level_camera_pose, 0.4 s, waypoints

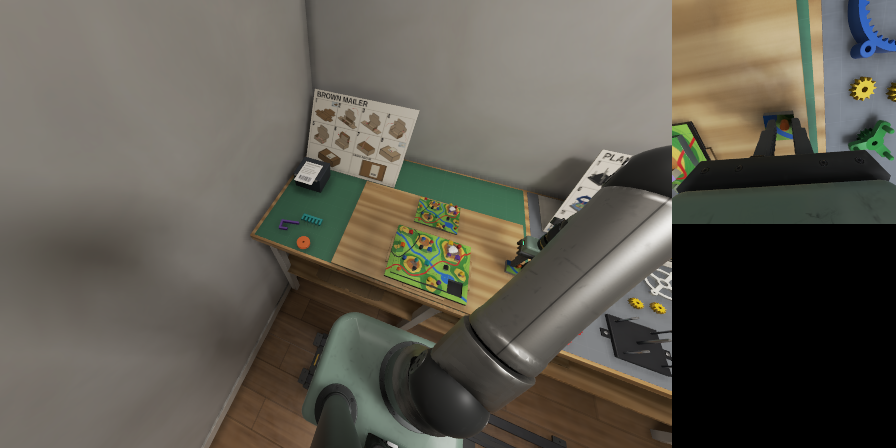R 601 687 287, 0 100 0, 90 0 -44, 22. Base. Camera 724, 0 84 55, 100 0 0
R650672322500600500590500456022 B500500500

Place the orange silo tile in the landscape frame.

R650672322500600500590500456000
